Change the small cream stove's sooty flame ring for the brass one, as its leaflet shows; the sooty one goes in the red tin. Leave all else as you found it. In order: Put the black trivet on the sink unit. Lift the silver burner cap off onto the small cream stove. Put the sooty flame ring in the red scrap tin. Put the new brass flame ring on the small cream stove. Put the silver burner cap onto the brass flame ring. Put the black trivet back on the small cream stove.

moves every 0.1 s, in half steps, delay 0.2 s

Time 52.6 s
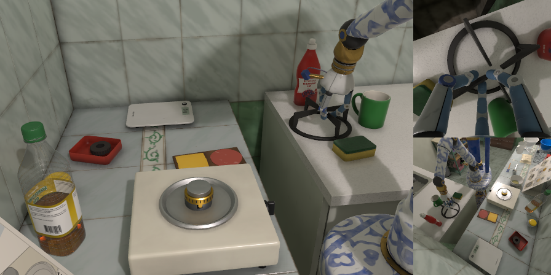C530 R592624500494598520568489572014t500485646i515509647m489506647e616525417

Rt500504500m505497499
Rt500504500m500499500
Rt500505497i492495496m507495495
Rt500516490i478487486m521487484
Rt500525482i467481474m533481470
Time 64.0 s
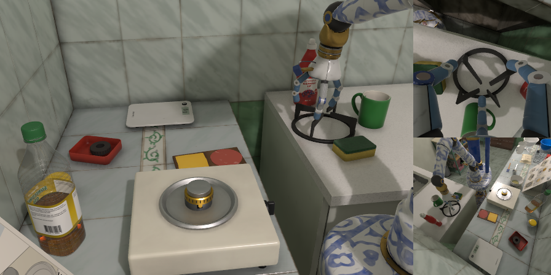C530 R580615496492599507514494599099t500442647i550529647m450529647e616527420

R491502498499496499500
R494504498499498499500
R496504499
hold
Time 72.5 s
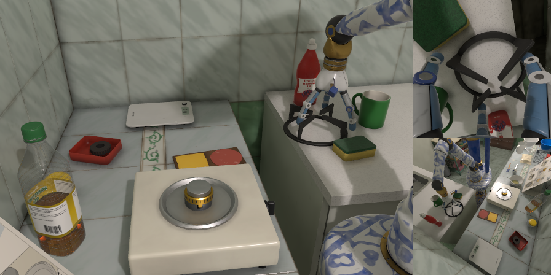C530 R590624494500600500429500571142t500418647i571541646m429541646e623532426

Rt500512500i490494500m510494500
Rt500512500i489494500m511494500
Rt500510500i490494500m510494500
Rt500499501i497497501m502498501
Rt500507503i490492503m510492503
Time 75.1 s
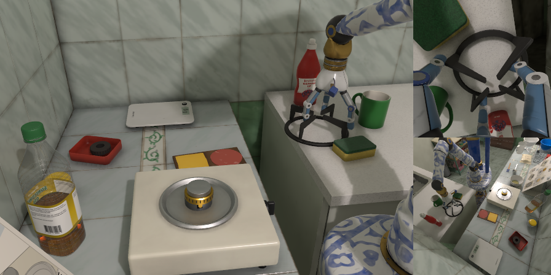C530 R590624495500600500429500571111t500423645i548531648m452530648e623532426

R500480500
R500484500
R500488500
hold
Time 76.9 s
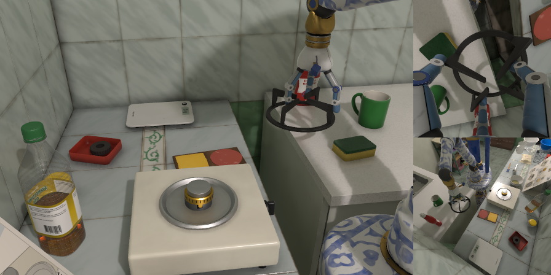C530 R568604478500600501428500569111t500423645i548530648m452530648e613522412

R421482427
R423480427499496501500e477490474
R426480424e480492477
R430482422500498503500e480492477
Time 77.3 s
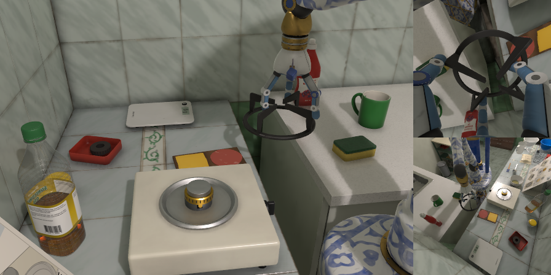C530 R550600462500600500426500567111t500423645i548530648m452530648e606520406

R430482419501498501500e479494479
R431480418500496500500e478496483
R434480417499496501500
R436480416
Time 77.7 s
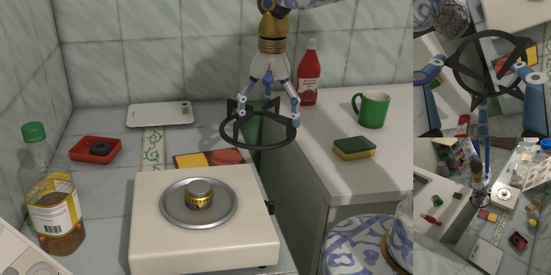C530 R534596445500600501425499566111t500423645i548530648m452530648e602518401

R438480413499496501500
R441482413
R442482411500498503500
R444482410500496503500
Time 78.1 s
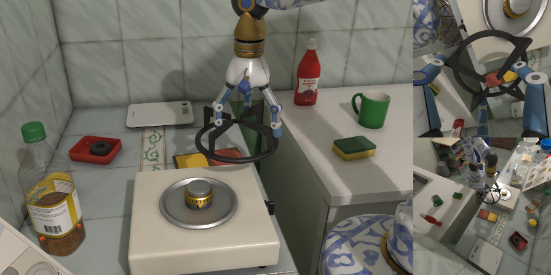C530 R520593426500600500424499564111t500423645i548530648m452530648e596518400

R445488408
R445500411499498501500
R453522421499498501500e457516521
R462544434
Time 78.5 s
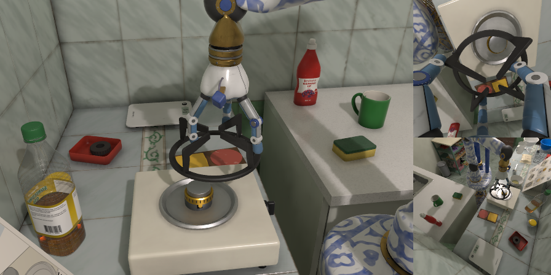C530 R507591407499600501422499563111t500423645i548530648m452530648e589520401

R479550460499498501500
R492542482
R498524496
R499510501
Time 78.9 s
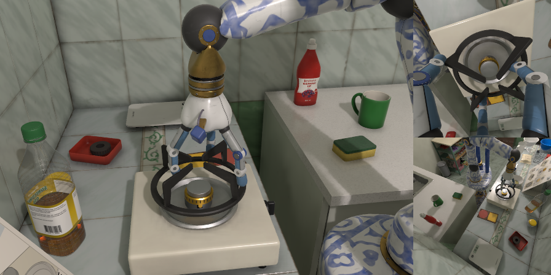C530 R502601397499600500422499562111t500423645i548530648m452530648e582523404

hold
hold
hold
hold
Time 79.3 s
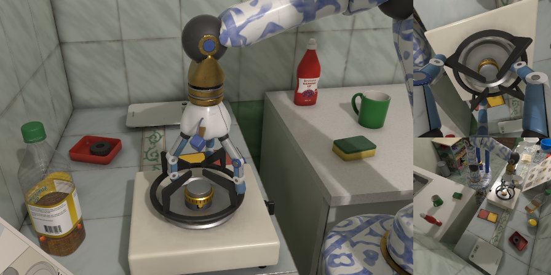C530 R501602397499600500422499562111t500423645i548530648m452530648e581523405

hold
R503510500
R503522503
R503522503
R501516501
R503512500
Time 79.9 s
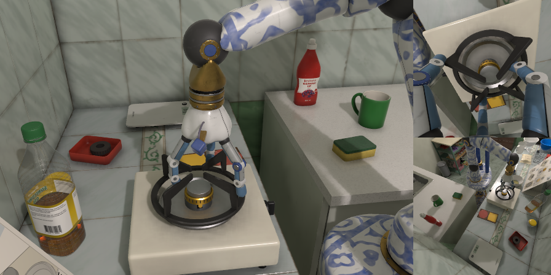C530 R502606397499600500422499562111t500423645i548530648m452530648e581524406

R500510500
R500508500
R500508500
hold
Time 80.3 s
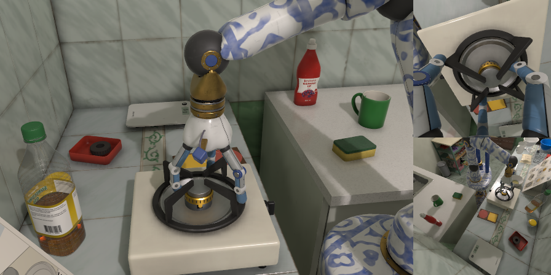C530 R502609397499600500422499562111t500423645i548530648m452530648e580524406

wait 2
R501498501
R501500501
R500502500
R500504500
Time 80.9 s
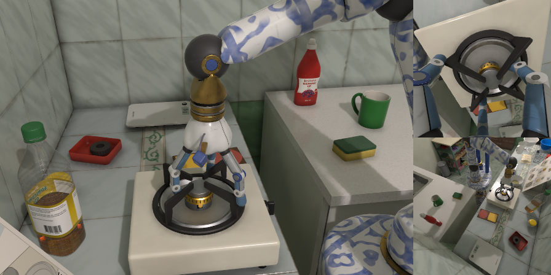C530 R502610397498600500422499562111t500423645i548530648m452530648e580524406

R500498500
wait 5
Rt500519504i498491500m502491500
R501500499t500504501i500497500m500497500
Rt500499500i501500500m499500500
Rt500499500i502500500m498500500
Rt500499500i503500500m497500500
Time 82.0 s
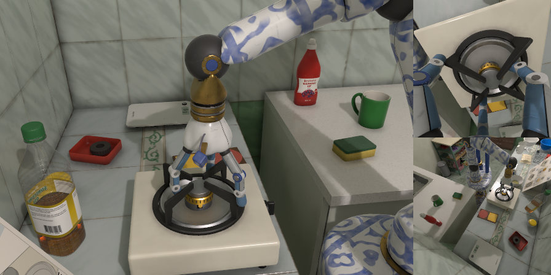C530 R502610397498600500422499562113t500421645i548532648m452531648e580524406

Rt500498500i503501500m497501500
Rt500497500i511504500m489504500
Rt500496500i519507498m481508498
Rt500497501i520509498m480509498
Rt500500501i513506498m487506498
hold
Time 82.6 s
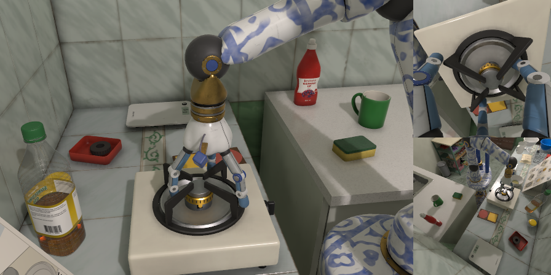C530 R502610397499600500422499562136t500416645i562537648m438537648e580524406

Rt500502501i501500500
hold
Rt500501501
hold
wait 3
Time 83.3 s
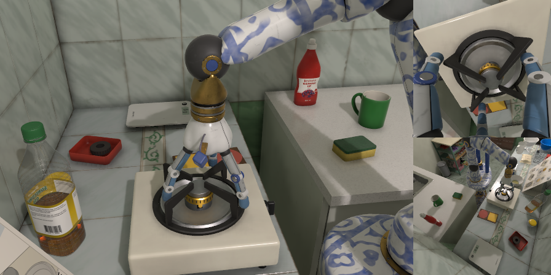C530 R502610397499600500422499562142t500418647i571541647m429541646e580524406

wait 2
R503500500
hold
R501494499
R500478500
R500462500
R500448500500500506500
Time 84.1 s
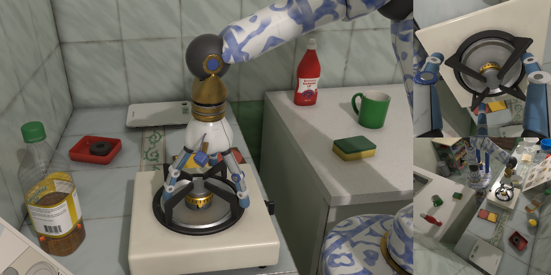C530 R502608397498600500422499562142t500418647i571541647m429541646e581523405

R499442501502500513500
R499442501504500522500
R497444503505500531500
R500446503505500534500
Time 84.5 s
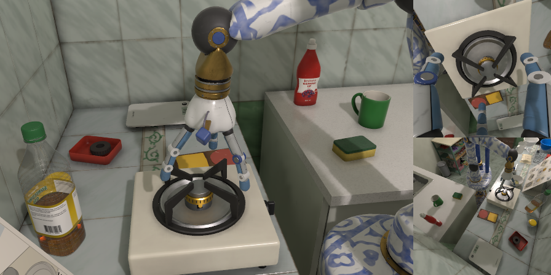C530 R502596397488599502422490562142t500418647i571541647m429541646e589519397

R499452504506500535500
R496456504508502534500
R495456503507502531500
R498464506503500524500
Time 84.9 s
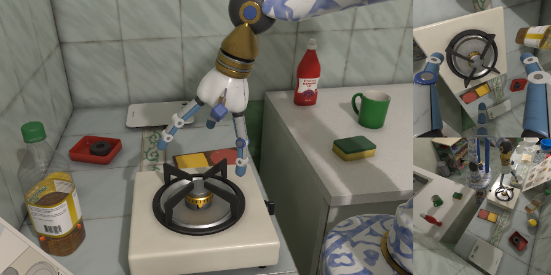C530 R501585398464593507428467561142t500418647i571541647m429541646e599516367

R499476504502500515500
R499488501502500507500
R500496500500500503500
hold
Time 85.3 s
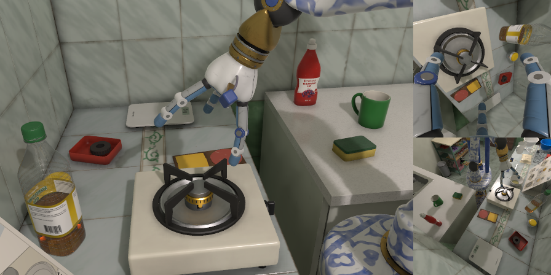C530 R500579399452587510433457560142t500418647i571541647m429541646e603517358

R500500500
hold
hold
hold
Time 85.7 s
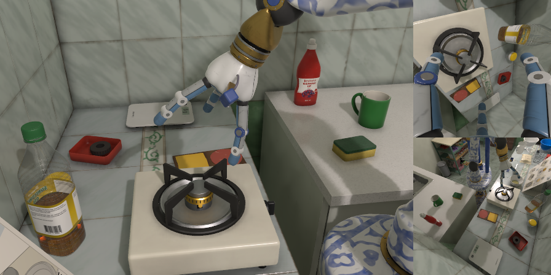C530 R500579399452587509433457560142t500418647i571541647m429541646e603517358

hold
hold
hold
hold
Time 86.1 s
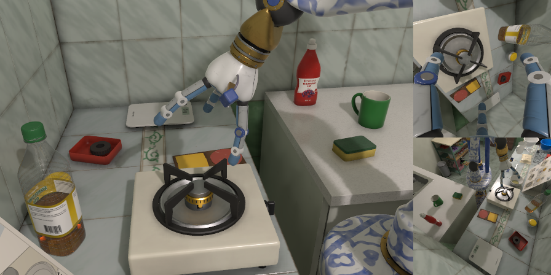C530 R500579399452587509433457560142t500418647i571541647m429541646e603517358

hold
hold
hold
hold
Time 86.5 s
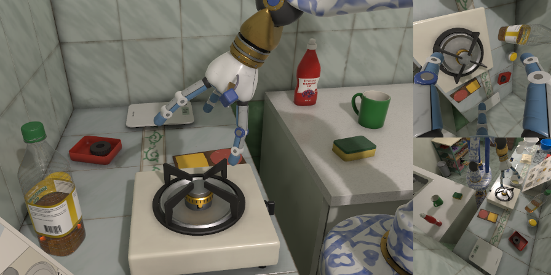C530 R500579399452587509433457560142t500418647i571541647m429541646e603517358

done
